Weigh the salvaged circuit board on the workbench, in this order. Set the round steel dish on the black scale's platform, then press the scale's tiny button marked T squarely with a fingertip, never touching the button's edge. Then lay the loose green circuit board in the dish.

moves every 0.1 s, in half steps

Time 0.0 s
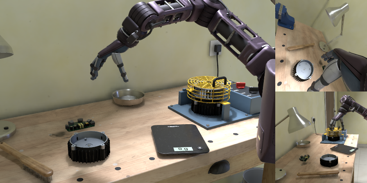C519 R478572494500600500404500527080t513490603i518589604m503590605r489590602l476588586e554527531

R501498497
R501500497
R501502494493504500500
R499506488483510500500
R499508484468516500500e503506508
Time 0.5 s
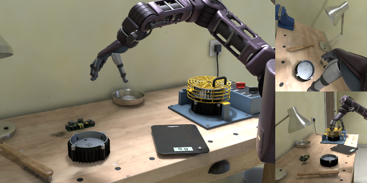C519 R478573493500600495404502529080t513490603i518589604m503590605r489590602l476588586e554528531

R495508479456524498500e505508511
R493508476443532497500e506514516
R488506472432540495500e503520519
R484502472420548491500e506522523
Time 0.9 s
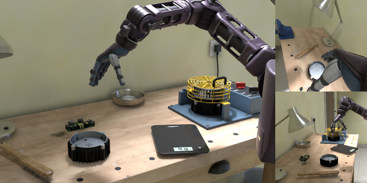C519 R477574488498594466411513543080t513490603i518589604m503590605r489590602l476588586e554531534

R479492476408558489500e508526526
R474484483398566484500e509530528
R466476496387574479500e513532530
R458468513378580473500e513534530
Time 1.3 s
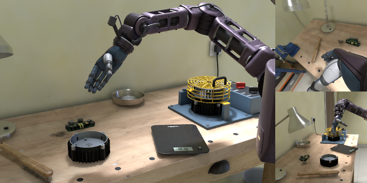C519 R470571483476549416438559552080t513490603i518589604m503590605r489590602l476588586e556536539

R450462536371586469500e516536530
R448462562365590463500e518536531
R445468590357592459500e521538532
R448480617351592458500e521540532
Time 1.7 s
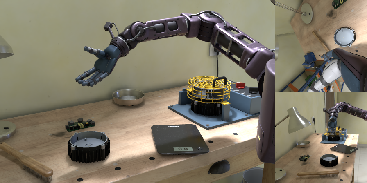C519 R458562495429484432477597501080t513490603i518589604m503590605r489590602l476588586e559543544

R454494644346594461500
R468512664343594463500
R484530677342592469500
R502548682343590478500
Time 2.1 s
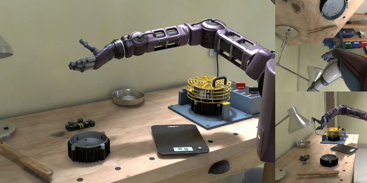C519 R451563529404476517472558424080t513490603i518589604m503590605r489590602l476588586e564550550

R519564682346590486500e528542524
R538580679350590495500e532536522
R555588668358590504500e532532519
R568592652370590510500e533526517
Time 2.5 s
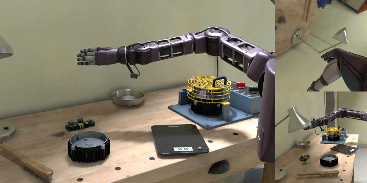C519 R458579566433529569426480436080t513490603i518589604m503590605r489590602l476588586e570557554

R578592638381588517500e529524514
R585590619395586520500e528524513
R589584600411582521500e527520511
R587576583424578522500e526518509
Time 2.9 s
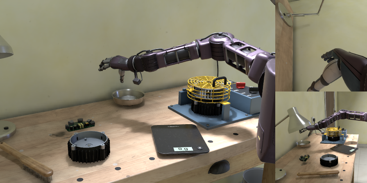C519 R475599590466573559416448515080t513490603i518589604m503590605r489590602l476588586e575562557

R582566568438572522500e522514507
R575556554450562519500e519516507
R564546541460552515500e513514506
R552536530472542512500e514508503
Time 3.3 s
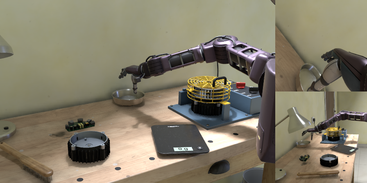C519 R491612602477588541441454566080t513490603i518589604m503590605r489590602l476588586e580565558

R537522519481530508500
R523512509491518504500
hold
R502500496500502500500
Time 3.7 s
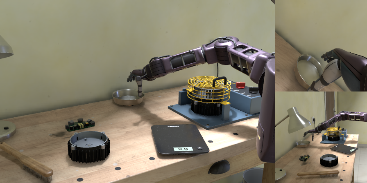C519 R496616605479591536454458578080t513490603i518589604m503590605r489590602l476588586e581566558

R499498496
hold
hold
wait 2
R502496496
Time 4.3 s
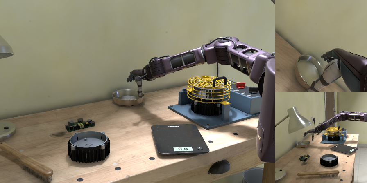C519 R496616605479591536454458578080t513490603i518589604m503590605r489590602l476588586e580566558

hold
hold
R501498497
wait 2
R499504496t500511501i500489501m500488500r500488500l500491504
R499510496500502500500i500488501
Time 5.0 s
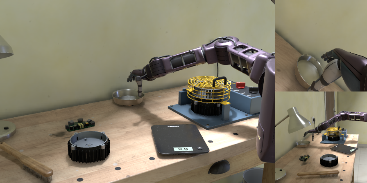C519 R496616604479591536454458578080t513492604i518586605m503587605r490587602l476586587e581566558

R499514496t500513501i500487500m500488500r500489500l500493504
R499514496500502500500t500511500i500489500m500488500r500489500l501492503
R499514496498502501500t500512500i500488500m500488500r500488500l501489502
R501514497t500511500i500488500m500488500r500488500l500486501
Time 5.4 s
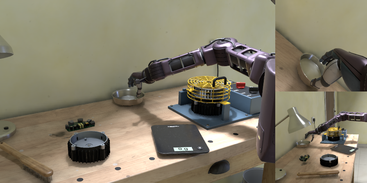C519 R496619604479591536455458579049t513508605i518569606m503570605r490571602l477573592e579567558

R501516497499504498500t500509500i500495500m500495500r500495500l500495500
R499516496t500503500i500496500m500495500r500495500l500496500
R498514494t500503500l500498500
R499514496500502500500t500502499i500497499
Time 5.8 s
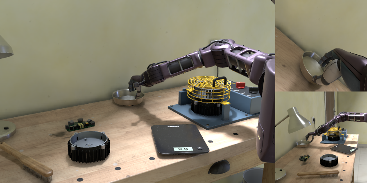C519 R495622603481591536456459580034t513515605i518562605m503562605r490563602l477565592e578568558

R501514497t501510498i500494499m500497499
R499516496500504500500t500501500i500501500m500500499
R499516496i500502501m500501500
R499514496500502500500
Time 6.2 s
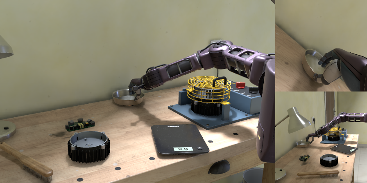C519 R495625603481591536458459581029t513519604i518561605m503561605r490562602l477564592e576570557

R498514497500502500500i500501500
R499516496
R501518497
R501518497498502501500
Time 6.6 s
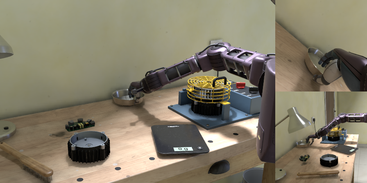C519 R495629603482591536459459582031t513518605i518562605m503562605r490562602l477564592e575571557

R501518497e491502497
R501518497
R501510497
hold
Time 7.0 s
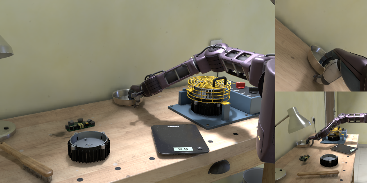C519 R495632603482592536460460582032t513518605i518562605m503562605r490562602l477564592e573572556

hold
Rt500505500i500495500m500495500r500495500l500495500
hold
Rt500505500i500495500m500495500r500495500l500495500
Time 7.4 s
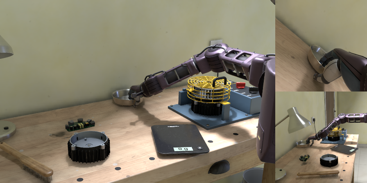C519 R495632603482592536460460582025t513521605i518558605m503559605r490559602l477560592e573572556

Rt500505500i500495500m500495500r500494500l500495500
Ri500495500m500495500r500494500l500495500
Rt500504500i500495500m500495500r500494500l500495500
Rt500504500i500495500m500495500r500494500l500495500
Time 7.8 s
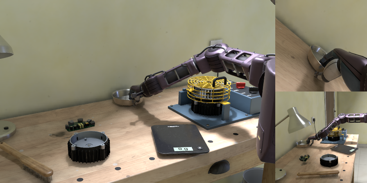C519 R495632603482592536460460582014t513526605i518552605m503553605r490552602l477555592e573572556

Rt500505500i500495500m500495500r500494500
Rt500505500i500495500m500495500r500494500l501500500
Rt500505500i500495500m500495500r500499499
Rt500505500i500495500m500495500r500500499l500501500
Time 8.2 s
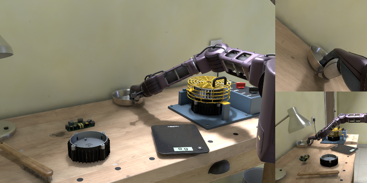C519 R495632603482592536459460582003t513531605i518547606m503547606r489547603l477554592e573572556

Rt500505500i500499500m500499500
Rt500507498i500494498m500497499r500499500l500499500
Rt502520490i499486494m500493496r501497499
Rt504532481i498479490m501489494r501495498l500497499
Rt505534477i498477488m501488493r501494497
Rt505534478
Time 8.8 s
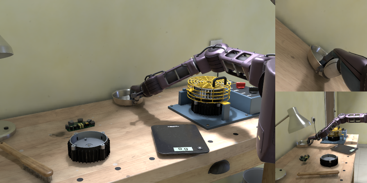C519 R495633603482592536459460582000t513535604i518546606m504545605r490547602l477552591e573572556

Ri498477488m500488494r500495498
Rr500496498
hold
hold
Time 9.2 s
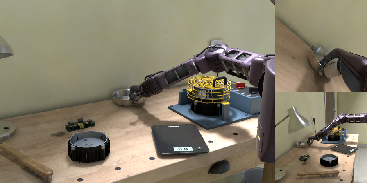C519 R495633603482592536459460582000t513535604i517545606m501545605r489546601l477552591e573572556

R503484498
R503466498
R502442499
R502426496
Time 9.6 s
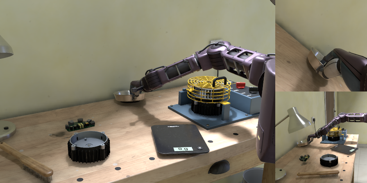C519 R495626603482592536459460582000t514536604i517546606m501544605r489546601l477552591e575570557

R503418493502498499500
R506416491502496499500t504533479i498475487r500498500
R517424479502488499500e547472509
R531434464500480500500e567480513
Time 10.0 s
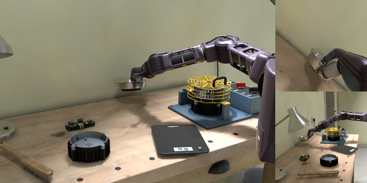C519 R497611601481592535455460580000t514536604i518546606m501544605r489545602l477551591e581565558

R546456447500470500500t503533479m503488493r501497499e587496514
R555478439501464502500e597516512
R558492432501458502500e604524505
R558494432500458500500m499490494
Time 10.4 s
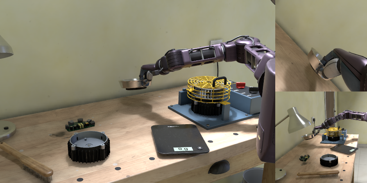C519 R507607589473592529437460567000t515536604i518546606m506544605r490545602l477551591e599566560

R559496429500458500500
R557496430500458500500
R557496430500456500500
R554496430500458500500t502533479m501489493
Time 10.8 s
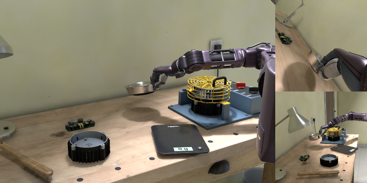C519 R518606576466592520421461547000t515536604i518546606m503544605r490545602l477551591e617572558

R551496429500458500500
R550496428500458500500
R549496429500458500500e563524472
R549496429500458500500
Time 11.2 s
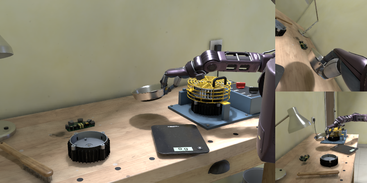C519 R527606562463592510411461523000t515536604i518546606m501544605r490545602l477551591e630577553

R546496428500456500500t501533479m503488493
R545496427500456500500
R542496426500458500500
R540496427498458501500i498475486m500490494e535508477
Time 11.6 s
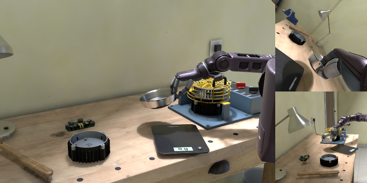C519 R536606548462593500408462497000t515536604i518546606m504544605r490545602l477551591e639578548

R540496427498458501500e530514477
R540498430498458501500e529518478
R537506434500462500500t500532480m502488493
R533516442500470500500
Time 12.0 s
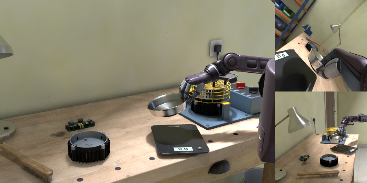C519 R543606534463592490411462473000t514536604i517546606m505544605r490545602l477551591e645581544

R523532456500480500500
R514542471498490501500m498491495
R509546482
R507538488
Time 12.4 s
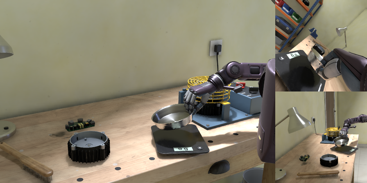C519 R547614529464592487414462467000t514535604i517546606m506544605r490545602l477551591e647582541

R503522493
hold
R499498498500500500500
hold
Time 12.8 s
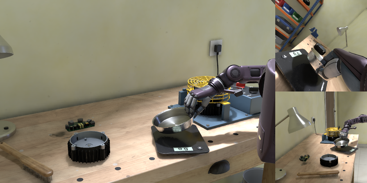C519 R547616529464593487413462467000t514535604i517546606m505544605r490545602l477551591e648582541

hold
R502508499m499490494l501499500
R504518499e506514491
R506526501
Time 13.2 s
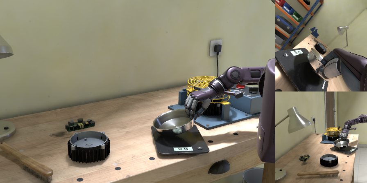C519 R548619529464593487413462468000t514535604i517546606m505544605r490545602l478551591e648583540

R506528501
R506532501
R507532500
R506530501
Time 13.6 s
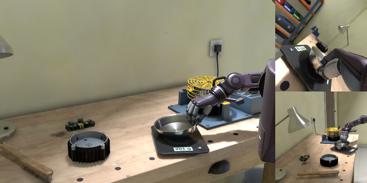C519 R549625530464592487414462468000t514535604i517546606m505544605r490545602l478550591e649585539

R504526499
R502516499
hold
R497500499500498500500
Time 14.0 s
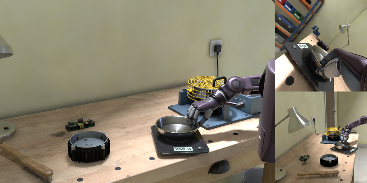C519 R550628530464592487414461467000t514535604i517545606m505544605r490545601l478550591e650586538

hold
R499500498500500500500
R498500497
hold
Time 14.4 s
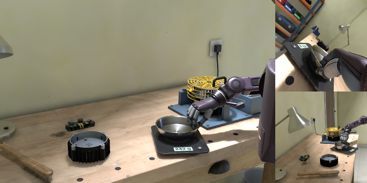C519 R550628530463592487414461467000t513535604i517545606m505544605r490545601l478550591e650586538

hold
Rt499518492i500488495m499495498r500499500
Rt500499500i500499500m500499500r500500501
Rt500498500i499502500m500502500r500502500l500502500
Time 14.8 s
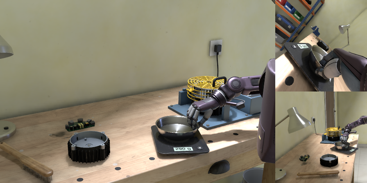C519 R550628530463592487414461467000t514533604i518546606m505545605r490545602l478550591e650586538

Rt500497500i499504500m501504500r500504500l500505500
Rt499491499i500513500m501512500r500507499l500511500
Rt499484500i500516499m500513500r500511500l499513501
Rt499487500i500511499m499511500l499507500
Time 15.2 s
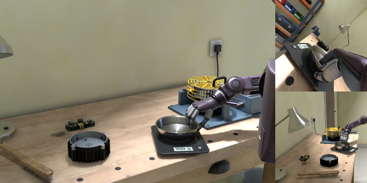C519 R550628530464592487414461467024t513522604i517559605m505557605r490554602l478563592e650586538

Rt500493500i500504499r500509501l499502500
Rm498502500
hold
R499492498
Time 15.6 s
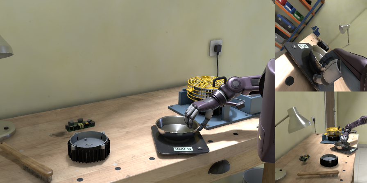C519 R550628530464592487414461467030t513518604i517561605m503560605r490561602l477563592e650586538

R503478501
R506458501502498499500
R511438498501496497500e509496492
R509440489501486497500
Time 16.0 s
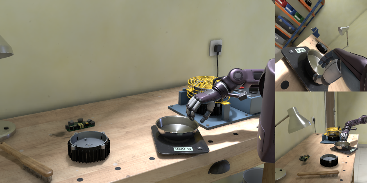C519 R552619530465593486414462465030t513518604i517561605m503560605r490561602l477563592e651585537

R503466476502474496500
R494490466504464495500
R490502461504460495500
R491502458504458495500
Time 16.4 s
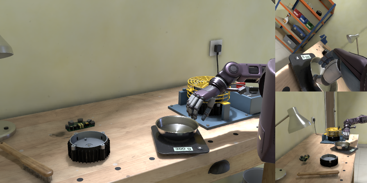C519 R551616523471594481424466445030t513518604i517561605m503560605r490561602l477563592e647584541

R494502458504458495500
R494502458504458495500
R492502460504460495500
R491502458504460495500
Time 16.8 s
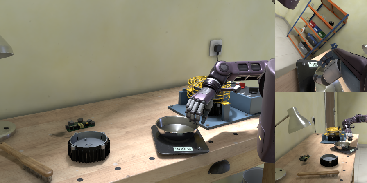C519 R551617515480595477441470425030t513518604i517561605m503560605r490561602l477563592e638581548

R491502458506460494500
R493502457503458493500
R494502458503458493500
R494502458504460495500
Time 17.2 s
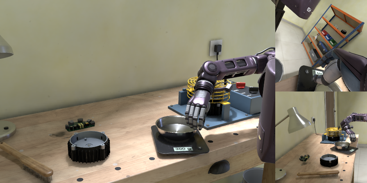C519 R550617508490596475461473412030t513518604i517561605m503560605r490561602l477563592e624576555

R493502461504464495500
R495502467504468495500
R496502476502478496500
R497500485502488499500
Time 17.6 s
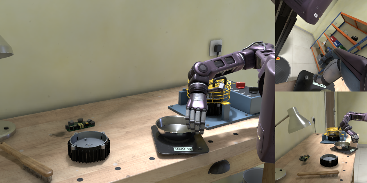C519 R549618502498597477480477405030t513518604i517561605m503560605r490561602l477563592e612571559

R499500491500494500500
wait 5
R499500498
hold
hold
Rt503502501i501503501m500501500
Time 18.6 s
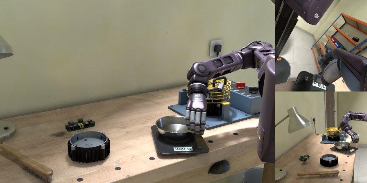C519 R549618501499597477482477404030t513518604i517561605m503560605r490561602l477563592e610570559

R499500498t524514498i502518500m500511503r499504501l500501500
Rt540531488i503535494m500534501r498520501l497508499
Rt539546473i504549481m500549493r497537496l494520495
Rt517552464m501550482r497547485l491531487
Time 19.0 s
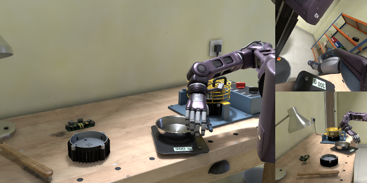C519 R549618501499597477482477404037t552545594i520596600m503592607r488581604l474571590e610570559

Rt494543468m501531484r498536483l493527486
Rt491523481i501507493m500515490l496520485
Rt494507495i499500500m500503497
Rt499494505i495482513m499483510r500494504l499503497
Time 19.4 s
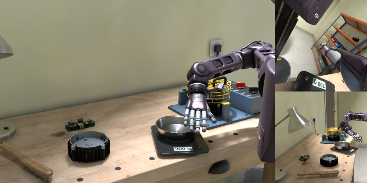C519 R549618501499597477482477404022t551585563i522616586m504624591r486616587l467601574e610570559

Rt494482511i492453522m499443512r502463514l501487509
Rt485471510i494434516m501420485r504428498l508450511
Rt475464501i498442504m502435462r505429467l513434487
Rt476470494i500467497m502470462r504457459l511450468
